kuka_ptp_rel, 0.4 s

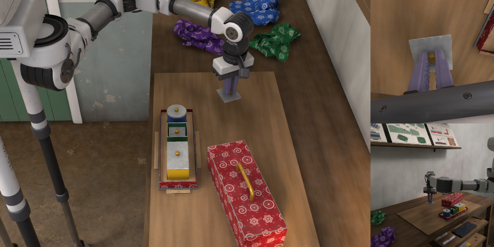R joints -68 93 90 104 87 92 29, 713 150 122, -3 4 -100, -90 -44 1, 10. Torso joints 669. Base. Camera 553 -949 1037, 2 72 -69, 100 -2 0

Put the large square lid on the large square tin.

PTP_REL {A1 -3.52, A2 0.83, A3 -0.34, A4 18.91, A5 -1.27, A6 0.29, A7 -4.36}
GRIP(0.1)
